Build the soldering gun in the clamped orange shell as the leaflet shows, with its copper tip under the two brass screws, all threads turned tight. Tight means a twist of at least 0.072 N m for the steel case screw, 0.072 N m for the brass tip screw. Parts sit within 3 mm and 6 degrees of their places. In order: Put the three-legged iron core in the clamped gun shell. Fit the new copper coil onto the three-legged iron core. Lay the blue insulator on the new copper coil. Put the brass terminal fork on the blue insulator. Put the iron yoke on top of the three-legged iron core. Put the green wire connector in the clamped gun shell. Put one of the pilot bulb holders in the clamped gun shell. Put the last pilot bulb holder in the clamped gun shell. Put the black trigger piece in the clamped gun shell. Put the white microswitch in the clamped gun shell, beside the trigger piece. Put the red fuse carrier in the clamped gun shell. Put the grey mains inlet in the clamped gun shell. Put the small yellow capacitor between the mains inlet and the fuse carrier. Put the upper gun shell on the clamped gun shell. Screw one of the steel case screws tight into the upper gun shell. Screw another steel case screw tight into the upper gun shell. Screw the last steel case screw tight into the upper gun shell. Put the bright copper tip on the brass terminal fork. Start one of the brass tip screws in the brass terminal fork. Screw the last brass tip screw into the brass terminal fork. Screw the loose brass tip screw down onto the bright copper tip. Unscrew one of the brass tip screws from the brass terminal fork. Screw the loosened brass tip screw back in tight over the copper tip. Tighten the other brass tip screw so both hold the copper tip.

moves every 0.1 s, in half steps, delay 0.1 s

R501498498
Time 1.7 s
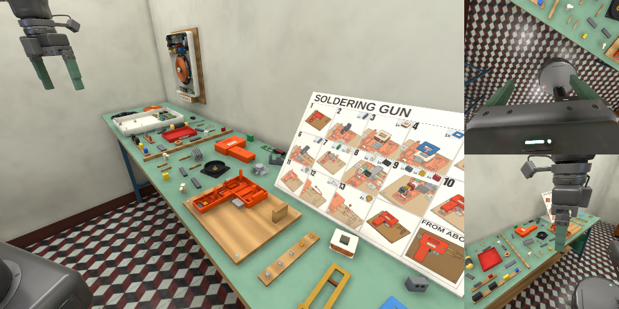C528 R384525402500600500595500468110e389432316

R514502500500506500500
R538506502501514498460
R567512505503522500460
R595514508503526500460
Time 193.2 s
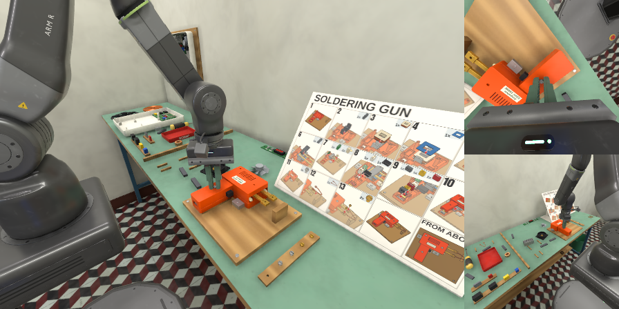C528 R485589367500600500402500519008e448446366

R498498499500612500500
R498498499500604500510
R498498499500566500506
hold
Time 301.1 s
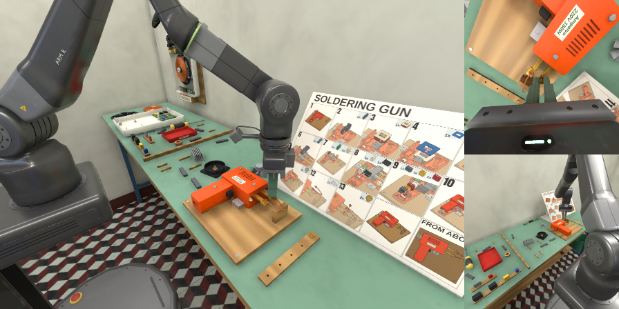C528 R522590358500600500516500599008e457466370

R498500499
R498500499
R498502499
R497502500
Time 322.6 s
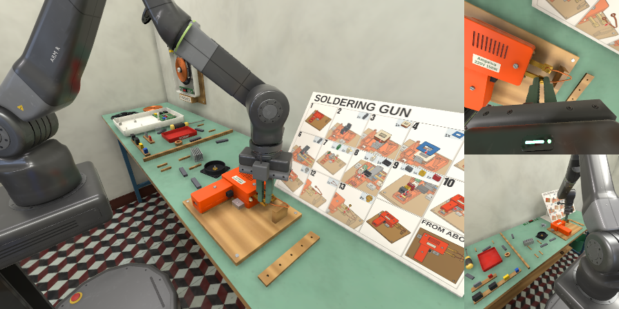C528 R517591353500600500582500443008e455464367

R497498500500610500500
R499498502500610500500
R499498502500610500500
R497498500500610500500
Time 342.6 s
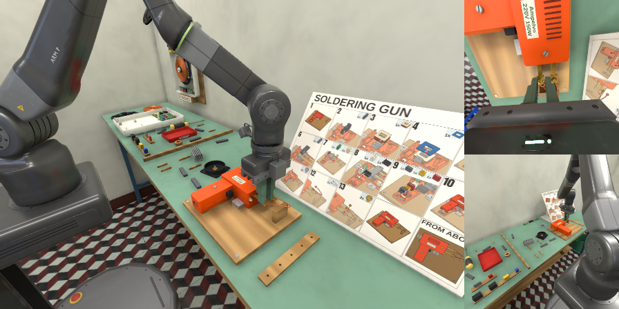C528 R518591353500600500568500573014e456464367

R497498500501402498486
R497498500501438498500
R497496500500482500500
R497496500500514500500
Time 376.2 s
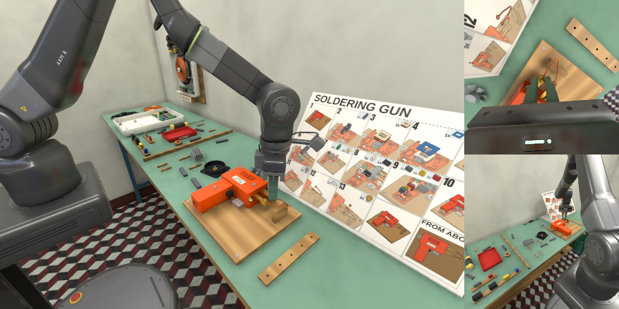C528 R523591357500600500500500400014e458467370

R498498499500394500500
R497498500500394500500
R497498500501392498500
R499498502501392498500
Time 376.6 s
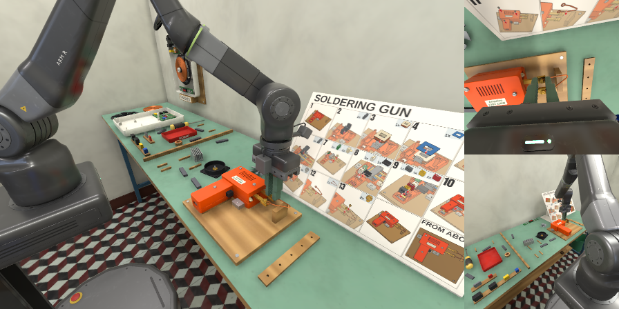C528 R523591357500600500571500429014e458467369

R497498500500392500500
R497498500500392500500
R497498500500394500500
R497498500498394499500
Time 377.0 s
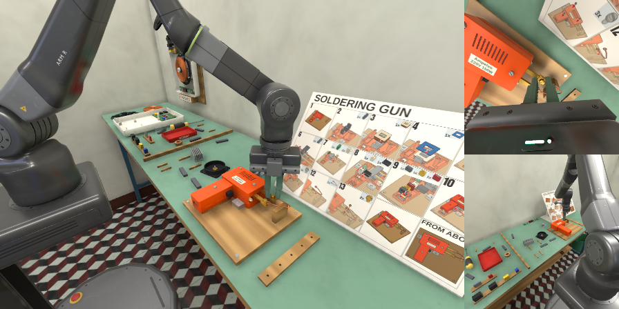C528 R523591357500600500600500500014e458467369

R497498500498392499500
R497496500500400500486
R497496500500438500500
R499498502500482500500
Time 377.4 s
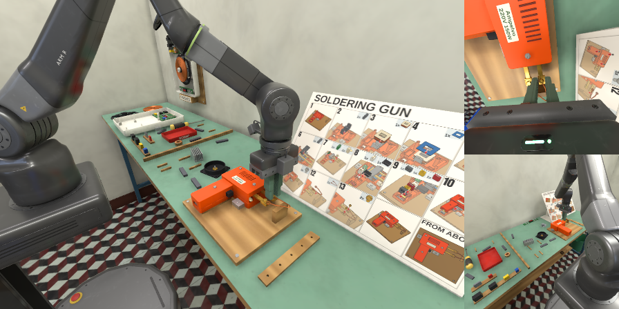C528 R523590357500600500579500561014e458467370

R499498502500514500500
R497498500501536498500
R497498500501566498500
R497498500500592500500
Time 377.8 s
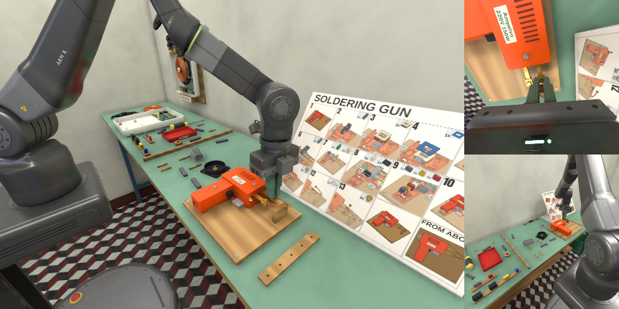C528 R523590357500600500592500539008e458466369

R497498500500606500500
R497498500500608500500
R497498500500608500500
R498498499500608500500
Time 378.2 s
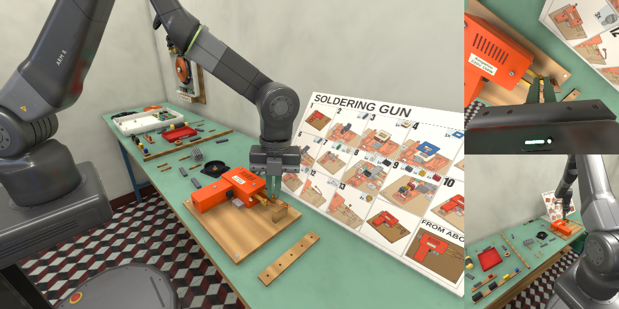C528 R523590357500600500593500463008e458466370

R497498500500608500500
R497498500500608500500
R497498500500608500500
R497498500500608500500
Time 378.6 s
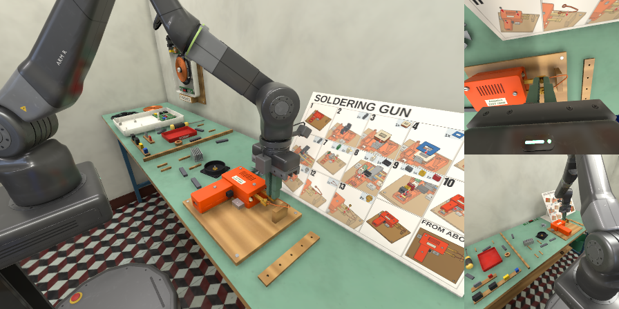C528 R523590357500600500539500408008e458467370

R497498500500608500500
R499498502500608500500
R499498502501608498500
R497498500501608498500
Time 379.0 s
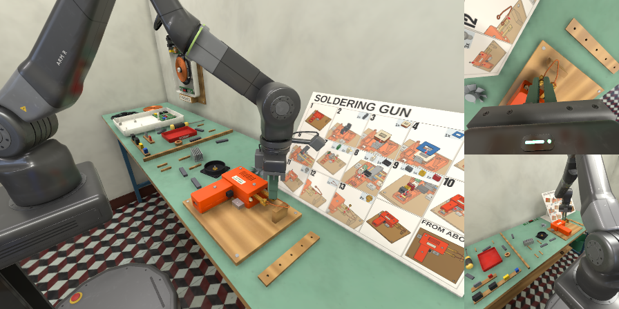C528 R523590357500600500462500408008e458467370

R497498500500608500500
R497498500500608500500
R499500502500608500500
R497500500500602500510
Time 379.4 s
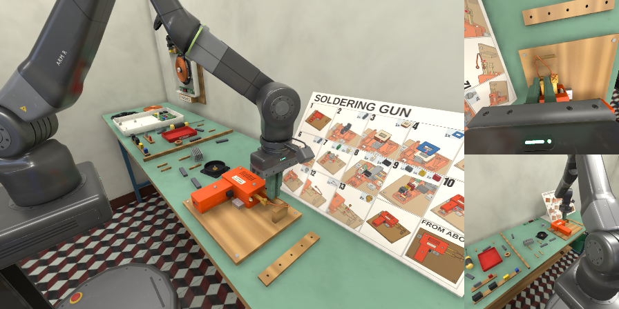C528 R523590357500600500407500462007e458467369

R496498502500566500507
hold
R497500500500504500500
hold
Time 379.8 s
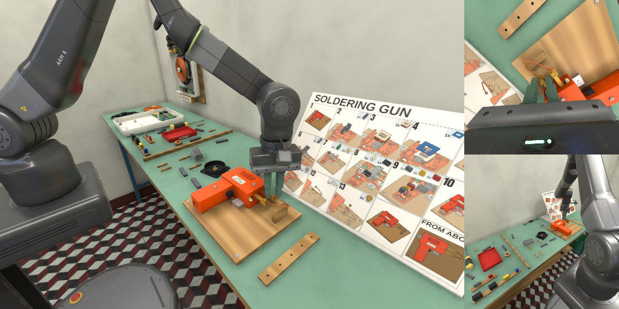C528 R523591358500600500400500491014e458467370

R498498499
hold
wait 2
R497498500500454500500
R497498500500408500500
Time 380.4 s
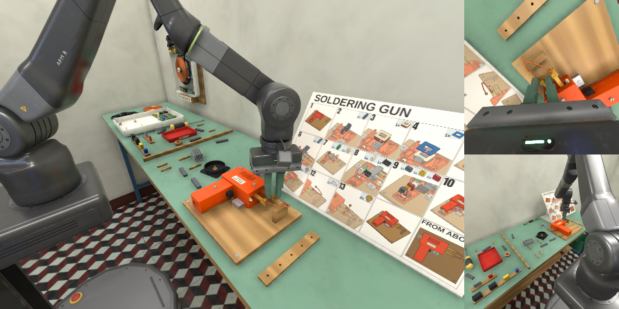C528 R523591357499600500401499487014e458467370

R497498500501388498500
R497498500501386498500
R497498500500386500500
R497498500500394500500
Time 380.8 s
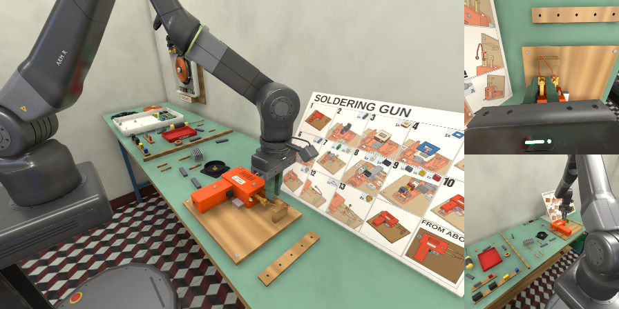C528 R523591357500600500441500419014e458467369

R497498500500432500500
R497498500500474500500
hold
hold
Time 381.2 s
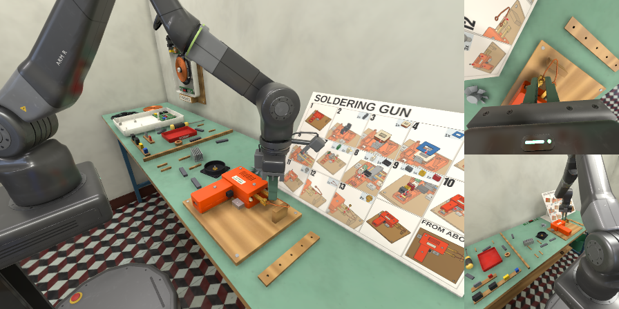C528 R523591357500600500478500402014e458467369

R498498499498498499486
R498498499498494499500
R497498500500482500500
R497498500500466500500
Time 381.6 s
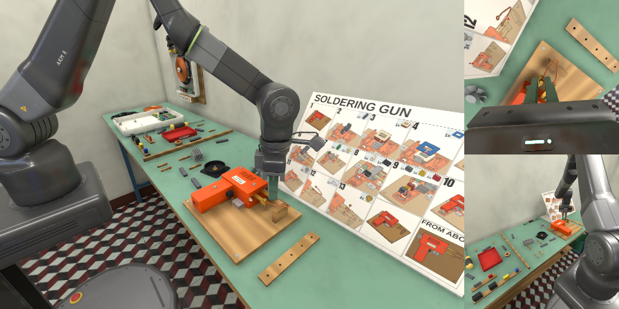C528 R523591357500600500482500402008e458467370

R497498500500434500500
R497498500500406500500
R497498500500394500500
R498498499500392500500
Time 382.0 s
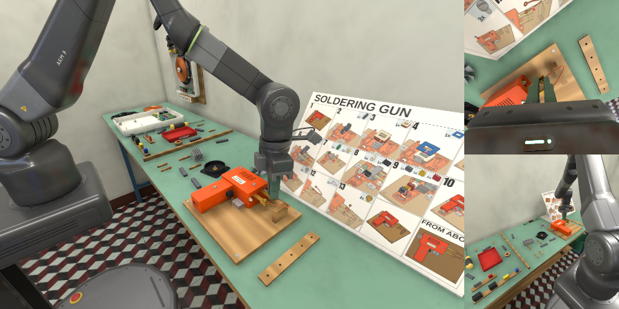C528 R523591358500600500534500406008e458467370

R498498499500390500500
R498498499500390500500
R497496500500390500500
R497496500500390500500
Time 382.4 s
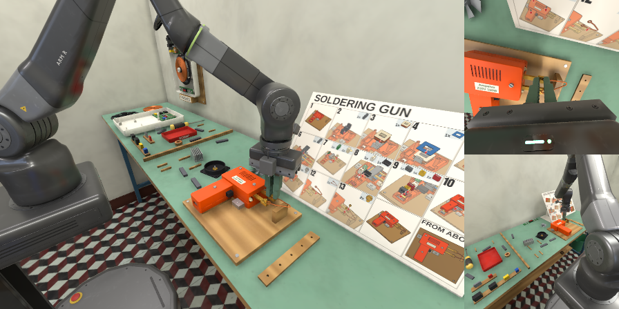C528 R523591357500600500591500459008e458467369

R497498500500390497500
R497498500501390498500
R497498500500392500500
R497498500500392500500
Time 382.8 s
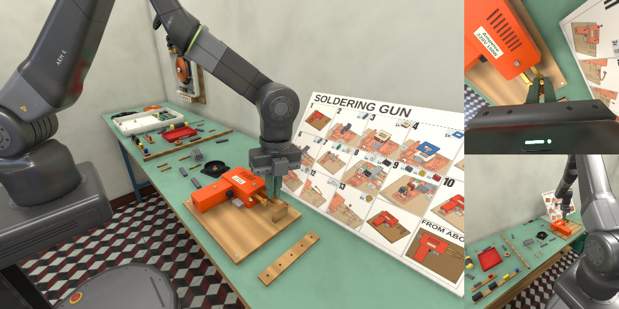C528 R523591357500600500593500538008e458467369

R499498502500390500500
R497496500500398500510
R497496500500434500506
R497498500501474498500
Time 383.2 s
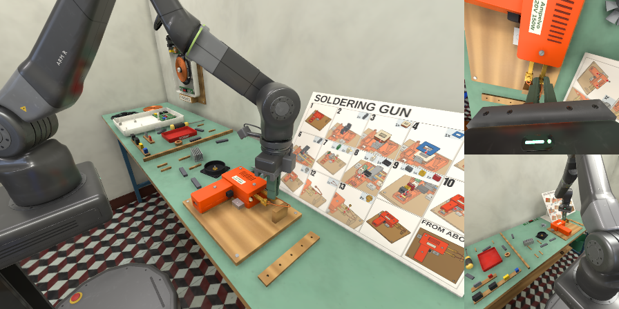C528 R523591357500600500543500590008e458467370

hold
hold
hold
hold
hold
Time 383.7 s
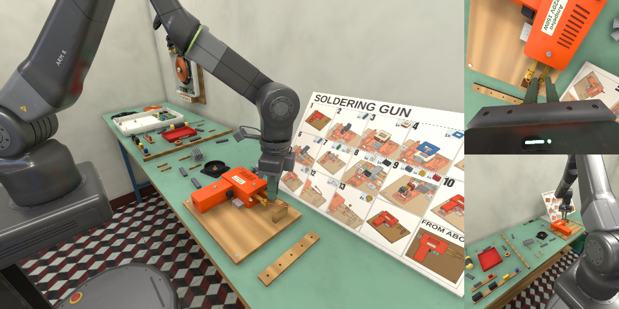C528 R523591357500600500538500592014e458467369

R497490500
R497484500500504500500
R498486499500530500500
R498492499500558500500
R496494499500582500500
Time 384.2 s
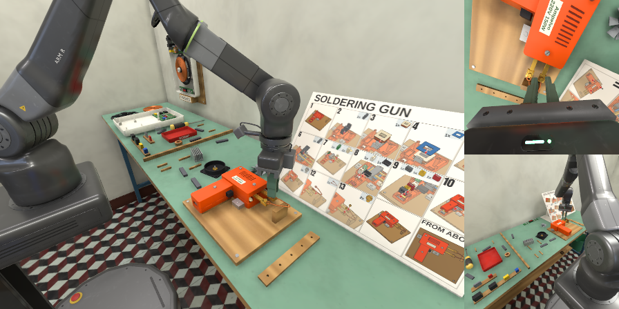C528 R523588357500600500551500586014e457465369

R496492499500598500500
R494494498500606500500
R494494498500608500500
R492496497500606500500
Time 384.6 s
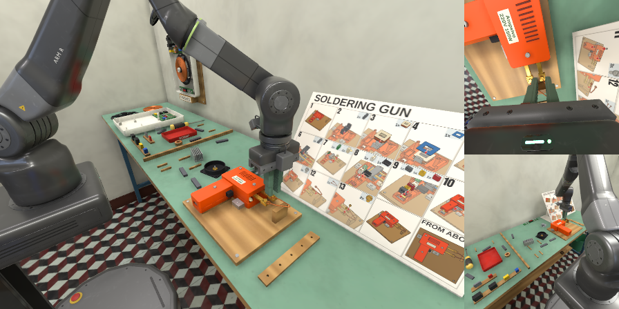C528 R522588357500600500595500531014e456464369

R492496497500606500500
R492496497500606500500
R493496495500608500500
R493496495500608500500
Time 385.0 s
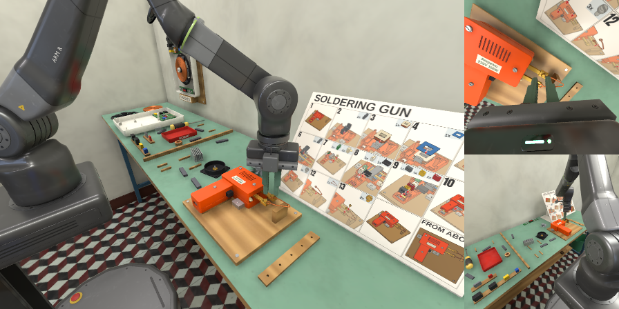C528 R521587356500600500589500455014e455464369

R492498497500606500500
R492498497500606500500
R492498497500606500500
R492498497500608500500
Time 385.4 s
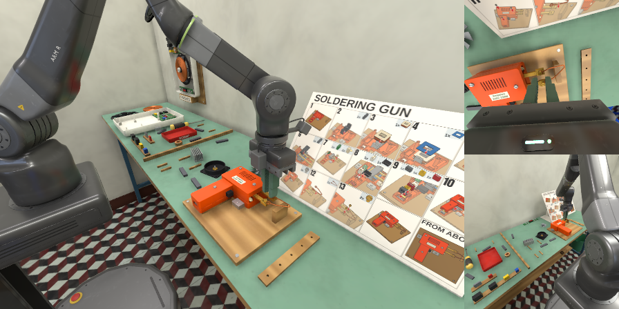C528 R520587355500600500531500405014e455463368

R492498497500608500500
R492498497500606500500
R492500497500606500500
R492500497500606500500
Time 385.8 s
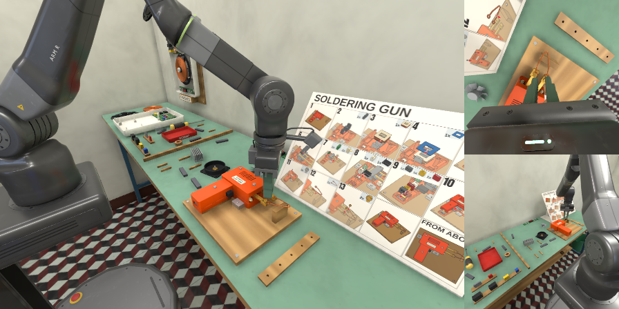C528 R519587355500600500455500411014e455463368

R493500495500608500500
R495498497500608500500
R494498498500606500500
R494500498500606500500
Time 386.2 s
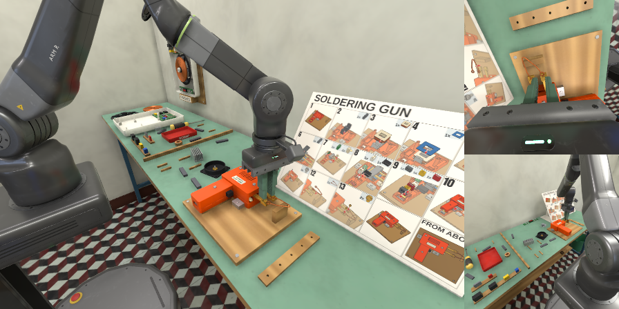C528 R518587354499600500405499469014e454463368

R494500498501606498500
R496500499501608498500
R496500499500608500500
R497500500500606500500
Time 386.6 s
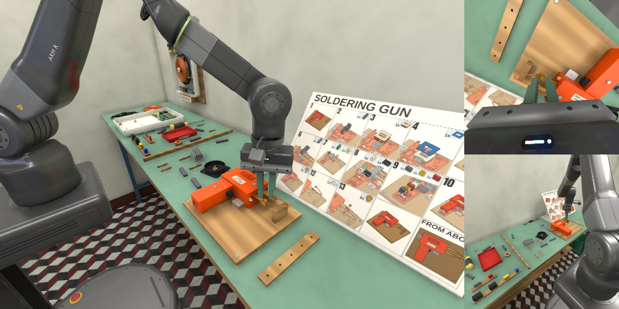C528 R518587354500600501411500546014e454463367

R497500500500604500500
R497500500500592500500
R497500500500574500500
R497500500498544499500
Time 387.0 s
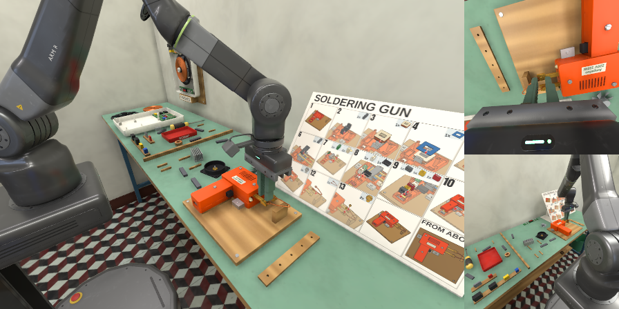C528 R518588354500600501462499592014e455463367

hold
hold
hold
R498504499500500500500
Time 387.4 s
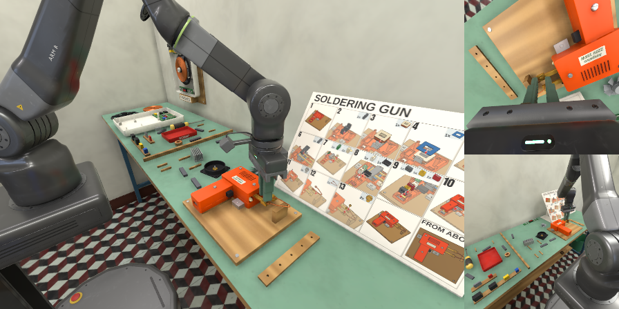C528 R518588354500600500474500597014e454463367

R497510500
R497510500
R497506500
hold
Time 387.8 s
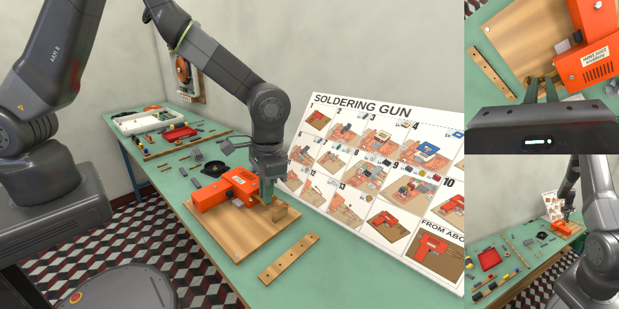C528 R518590354500600500474500597014e456464367

hold
R497498500
hold
R497498500500500500486
hold
R497498500500494500500
R497498500500482500500
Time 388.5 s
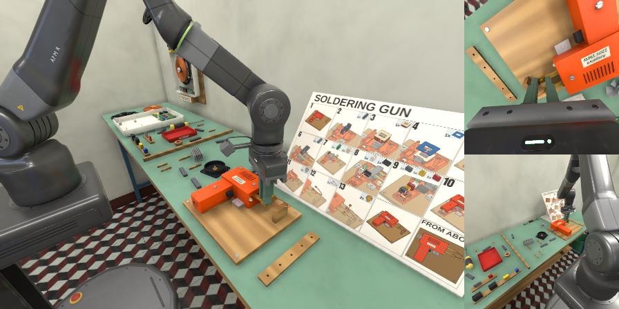C528 R517590353500600500473500596014e456464367

R497498500500464500500
R497498500500434500500
R497498500500406500500
R497498500500392500500
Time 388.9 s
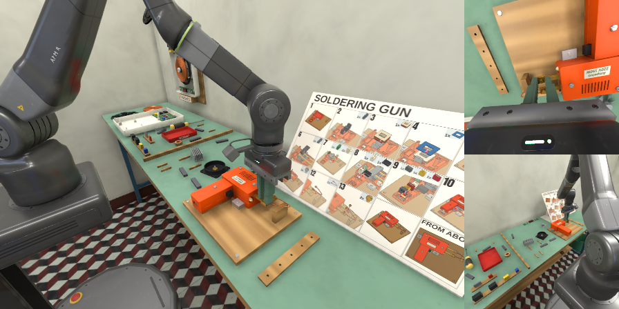C528 R517590354500600500433500574008e456464367

R498498499500390500500
R498498499500390500500
R497498500500390500500
R497498500500388500500
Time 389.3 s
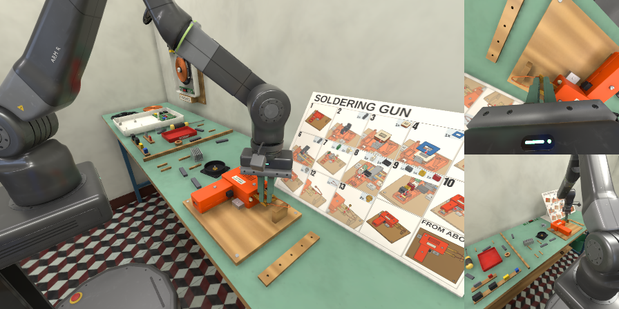C528 R518590353500600500400500503008e456464367

R497498500500388500500
R498498499500388500500
R498498499500390500500
R497498500500390500500
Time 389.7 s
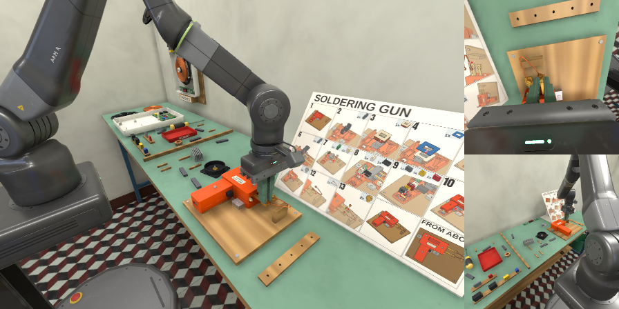C528 R518590353500600500429500429008e456464367

R497498500500388500500
R497498500500388500500
R497498500500390500500
R497498500500390500500
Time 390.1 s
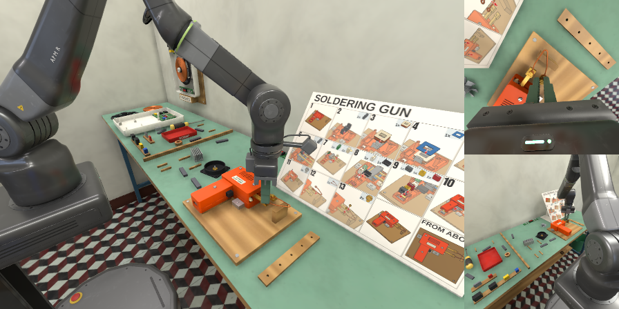C528 R518590353500600500503500400008e456464367

R497498500500388500500
R497498500498388499500
R497498500498388499500
R497498500500390500500
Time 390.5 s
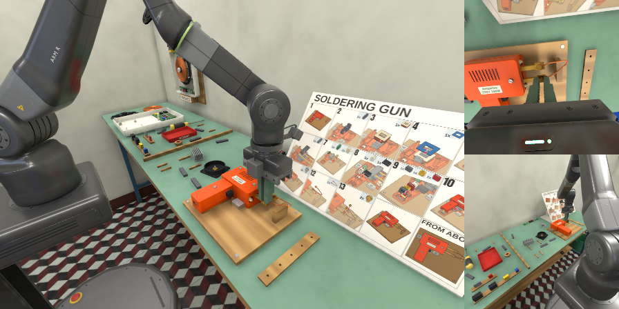C528 R518590353500600500575499434008e456464367

R497498500500390500500
R496498502500388500500
R495498504500388500500
R495498504502388501500
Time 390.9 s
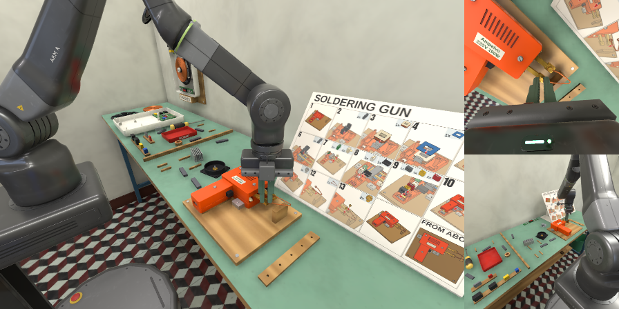C528 R518590353501600499600499508007e455464367

R497498505502388501500
R497498505502390501500
R495498504500390500500
R495498504500390500500
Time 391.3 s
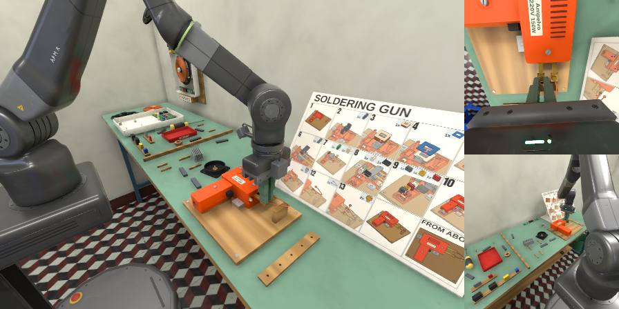C528 R518590353500600500562500578007e456464367

R495498504502396501510
R495498504502434501507
R494498501502474501500
R496498502
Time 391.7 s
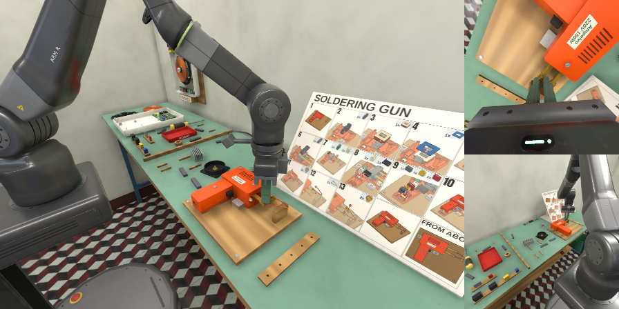C528 R517590353500600500516500599017e455464367

hold
hold
hold
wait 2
R497498500500544500500
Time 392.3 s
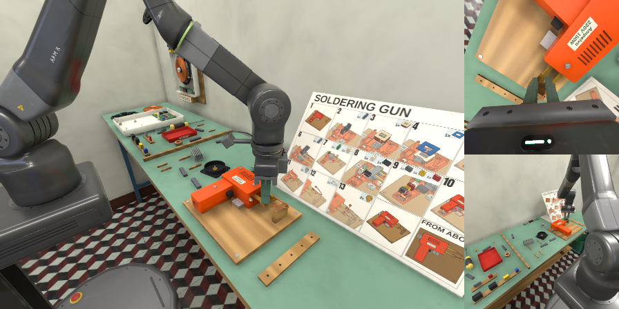C528 R518590353500600500517500599014e456464367

R497498500500588500500
R497498500500604500500
R497498500498606499500
R497498500498606499500
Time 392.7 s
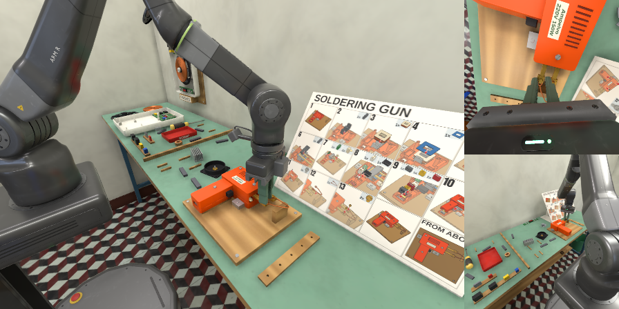C528 R518590353500600501569500572014e456464367

R497498500500606500500
R497498500500606500500
R497500500500608500500
R497498500500606500500
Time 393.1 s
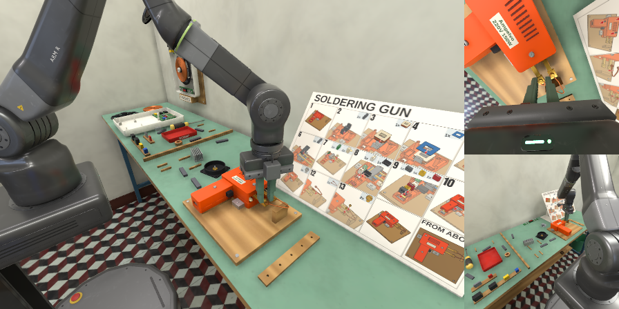C528 R517590353500600500600500502014e456464367

R497498500500606500500
R497498500500606500500
R497498500500606500500
R497498500500606500500
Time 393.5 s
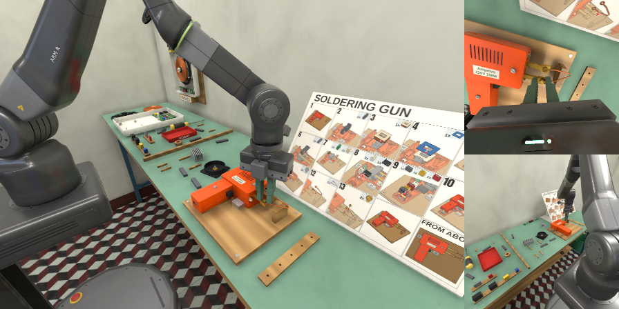C528 R517590354500600500573500431014e456464367

R498498499500608500500
R497498500500608500500
R497498500500606500500
R497498500500606500500
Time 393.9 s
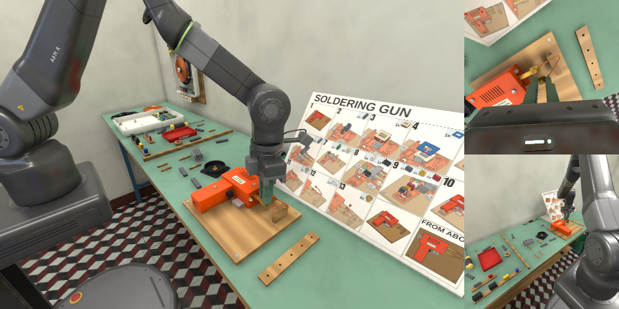C528 R517590353500600500502500400014e456464367

R497498500500606500500
R497500500500606500500
R497498500500606500500
R497498500498606499500
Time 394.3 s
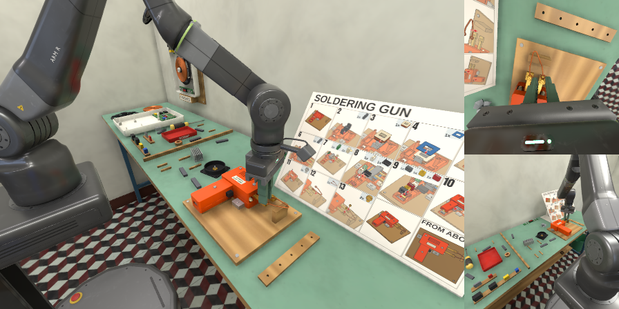C528 R517590353499600500431500427014e456464367

R497498500498606499500
R497498500500608500500
R500498500501608498500
R498498499500606500500
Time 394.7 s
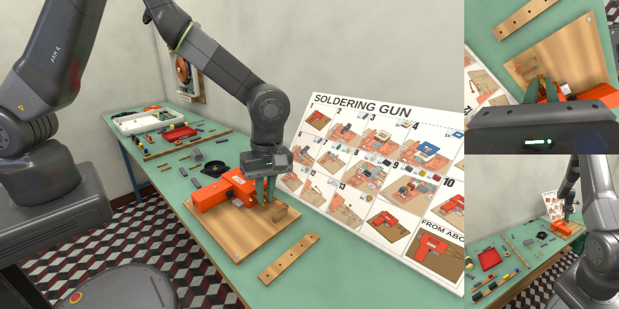C528 R517590353499600500400499497014e456464367

R497498500500606500500
R497498500500606500500
R497498500500606500500
R497498500500606500500
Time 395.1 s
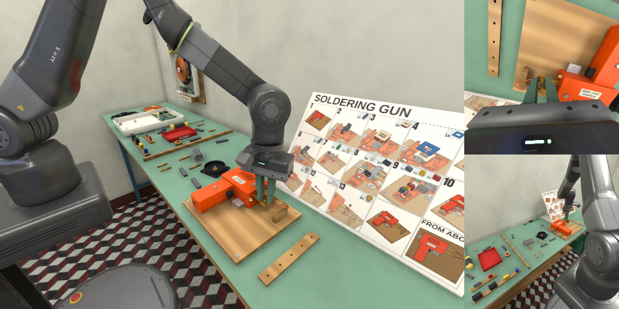C528 R517590353499600500427499568014e456464367

R497498500498600499486
R497498500498562499500
R499498502500518500500
R499498502500486500500
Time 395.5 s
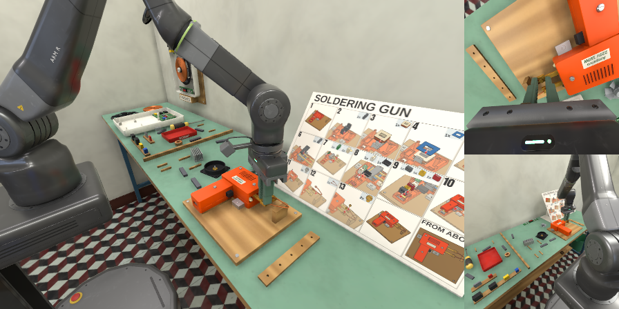C528 R517590353500600500475500597014e456464367

R497498500500464500500
R497498500500432500500
R497498500500404500500
R497498500501392498500
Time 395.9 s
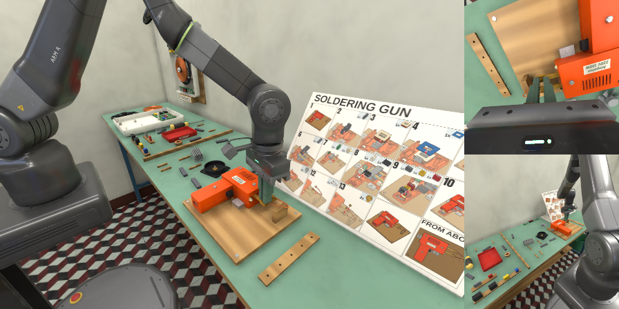C528 R517590354499600500442500581007e456464367

R497498500501390498500
R498498499500390500500
R498498499500390500500
R498498499500388500500
